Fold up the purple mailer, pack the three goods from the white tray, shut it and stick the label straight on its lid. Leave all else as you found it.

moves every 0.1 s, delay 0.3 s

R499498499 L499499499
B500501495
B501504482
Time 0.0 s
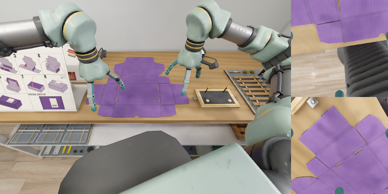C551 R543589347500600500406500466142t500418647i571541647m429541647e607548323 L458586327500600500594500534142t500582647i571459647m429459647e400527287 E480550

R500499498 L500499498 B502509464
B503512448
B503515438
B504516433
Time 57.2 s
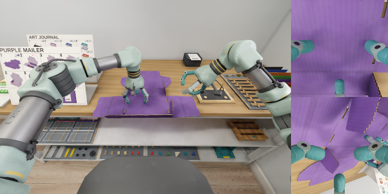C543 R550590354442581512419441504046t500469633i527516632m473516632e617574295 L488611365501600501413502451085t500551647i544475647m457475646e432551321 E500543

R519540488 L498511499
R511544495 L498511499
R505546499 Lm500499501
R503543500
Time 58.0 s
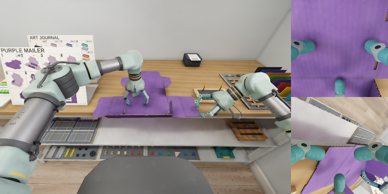C543 R568614342433574499426433499046t500469633i527516632m473516632e627587277 L488614366500600500414501449085t500551646i543475646m456476646e433553322 E500543

Li501498502
Lt500499500
R499499500 Lm500498502
R499499501 Lm500497502
R498499501
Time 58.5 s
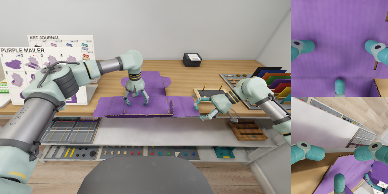C543 R569618342433574499426433499046t500469633i527516632m473516632e627589277 L488614366501600500414501449085t500551646i543475646m456476646e433553322 E500543

Lt500499501i501498502
Lm499497501
Li501497502
Lt500499500
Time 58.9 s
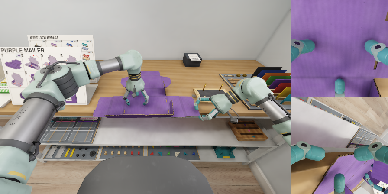C543 R569618342433574499426433499046t500469633i527516632m473516632e627589277 L488614366501600501414501449084t500551646i544475646m457476647e432553322 E500543

Lm499496500
R491499500t500504500i496498500m504498500 Li502497501
R478498500 Lm498496500
R472493500i496498500m504498500 L499512499
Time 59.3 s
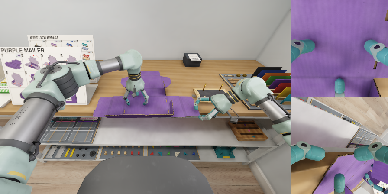C543 R569618342433574499426433499046t500469633i527516632m473516632e627589277 L488614366501600501414501449084t500550647i544475647m457475647e433553322 E500543

R480486500t500506500i496498500m504498500
R491478500i496498500m504498500
R496473500i496498500m504498500
R494470503t500498499i496498500m504498500 Li502497501
